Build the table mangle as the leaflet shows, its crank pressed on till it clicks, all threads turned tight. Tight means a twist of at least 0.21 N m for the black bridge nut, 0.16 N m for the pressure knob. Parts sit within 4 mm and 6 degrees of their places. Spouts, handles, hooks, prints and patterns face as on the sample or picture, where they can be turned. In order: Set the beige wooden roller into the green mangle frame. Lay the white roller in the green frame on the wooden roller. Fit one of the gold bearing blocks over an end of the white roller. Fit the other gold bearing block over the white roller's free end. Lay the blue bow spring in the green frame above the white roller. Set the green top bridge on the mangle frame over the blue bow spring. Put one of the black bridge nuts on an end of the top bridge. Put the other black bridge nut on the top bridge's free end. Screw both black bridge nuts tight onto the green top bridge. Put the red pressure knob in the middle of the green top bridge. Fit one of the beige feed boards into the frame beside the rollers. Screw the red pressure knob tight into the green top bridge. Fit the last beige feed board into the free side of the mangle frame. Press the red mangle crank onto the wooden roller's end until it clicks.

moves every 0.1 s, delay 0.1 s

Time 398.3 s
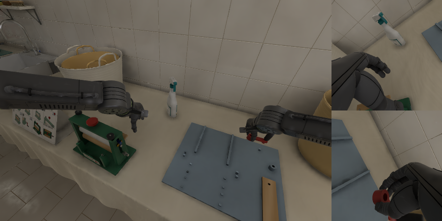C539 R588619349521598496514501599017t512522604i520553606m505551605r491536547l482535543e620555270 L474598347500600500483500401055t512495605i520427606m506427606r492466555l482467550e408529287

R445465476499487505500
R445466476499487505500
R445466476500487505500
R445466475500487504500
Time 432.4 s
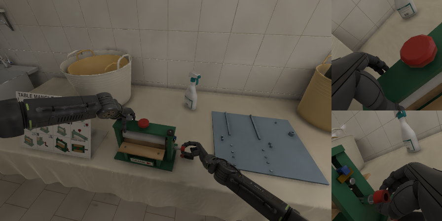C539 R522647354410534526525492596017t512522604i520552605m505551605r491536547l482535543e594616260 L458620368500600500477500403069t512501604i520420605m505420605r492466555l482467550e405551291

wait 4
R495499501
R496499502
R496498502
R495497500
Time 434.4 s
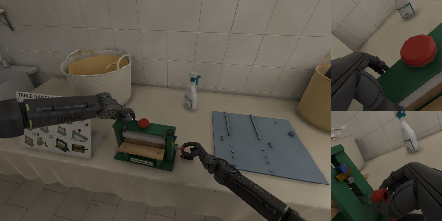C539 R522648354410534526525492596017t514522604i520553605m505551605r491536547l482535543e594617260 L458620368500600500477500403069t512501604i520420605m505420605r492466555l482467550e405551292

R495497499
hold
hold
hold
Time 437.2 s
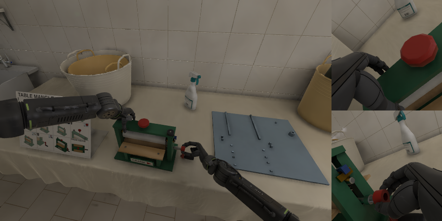C539 R522647354410532530527488595017t513522604i520552605m505551605r491536547l482535543e593618257 L458620368500600500477500403069t512501604i520420605m505420605r492466555l482467550e406551291

R500500499
R498500499
R496500500t501523492
R495500500
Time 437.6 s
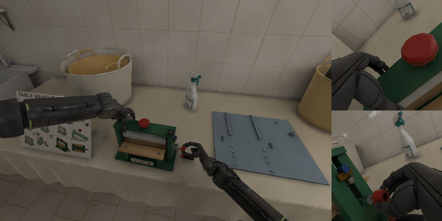C539 R523648354411531533530485594017t514522605i520552605m505551605r491536547l482535543e589622253 L458620368500600500477500403069t512501604i520420605m505420605r492466555l482467550e406551291

R493499500
R493500500
R493500500
hold
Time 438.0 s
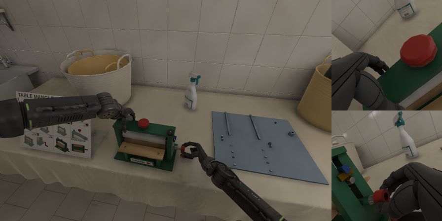C539 R522648354411531534530484594017t512523604i520552605m505551605r491536547l482535543e588622254 L458620368500600500477500403069t512501604i520420605m505420605r492466555l482467550e405551292

hold
R494500501
R495500503
R495499502
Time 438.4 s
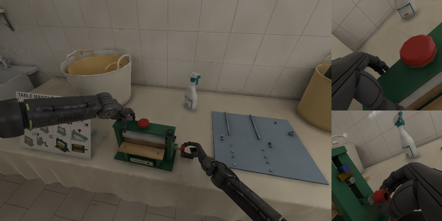C539 R521648354411531534530484594017t511522604i520552605m505551605r491536547l482535543e588623254 L458620368500600500477500403069t512501604i520420605m505420605r492466555l482467550e405551292

R494498501t505522493i498487496
R494498499
R494498498
R493499497
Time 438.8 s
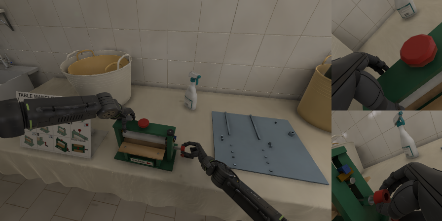C539 R521647354411531533530485594017t511522604i520552605m505551605r491536547l482535543e588622254 L458620368500600500477500403069t512501604i520420605m505420605r492466555l482467550e405551292

R493500497
R493501497
R493502498
R494503499
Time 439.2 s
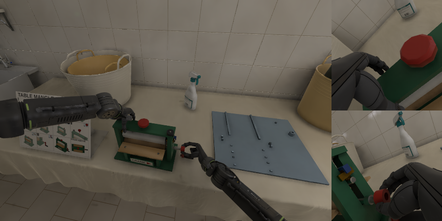C539 R521648354411531534530484594017t512523604i520552606m505551605r491536547l482535543e588623254 L458620368500600500477500403069t512501604i520420605m505420605r492466555l482467550e405551291

R494503500
R494502502
hold
R494499501
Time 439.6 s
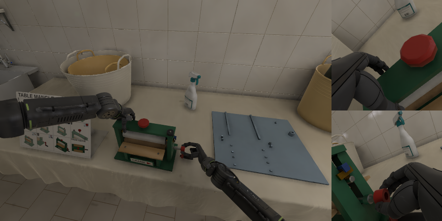C539 R521648354411531534530484594017t513523604i520553606m505551605r491536547l482535543e587623254 L458620368500600500477500403069t512501604i520420605m505420605r492466555l482467550e405551292

R494498500
hold
R494498499
hold
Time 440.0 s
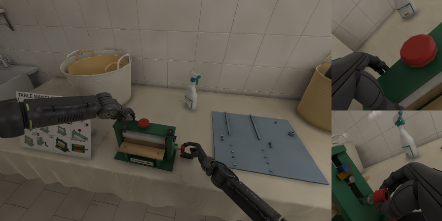C539 R521648354411531533530485594017t512523604i520553606m505551605r491536547l482535543e588623254 L458620368500600500477500403069t512501604i520420605m505420605r492466555l482467550e405551292

hold
hold
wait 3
R495499502
R495499503
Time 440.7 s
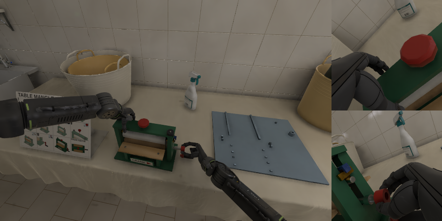C539 R521648354411531533530484594017t511523604i520553606m505551605r491536547l482535543e588623254 L458620368500600500477500403069t512501604i520420605m505420605r492466555l482467550e405551291

R495497503
R495496501t506522493i498486495m500490496
R494495499
R494496497
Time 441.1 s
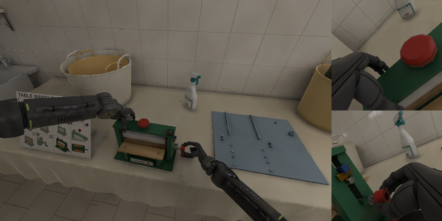C539 R522648355411531533530485594017t511522604i520552606m506551605r491536547l482535543e588622255 L458620368500600500477500403069t512501604i520420605m505420605r492466555l482467550e405551292

R493497495
R493498494
R494500495t508522493m499490495
R494503497
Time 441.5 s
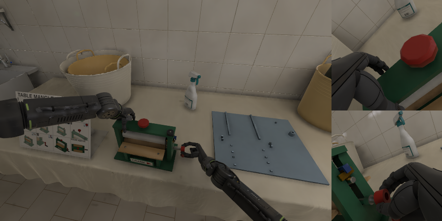C539 R521647354411532534530485594017t510523604i520552606m506552606r491536547l482535543e588622253 L458620368500600500477500403069t512501604i520420605m505420605r492466555l482467550e405551291

R497503499
R499503501
R501501502
R501500503
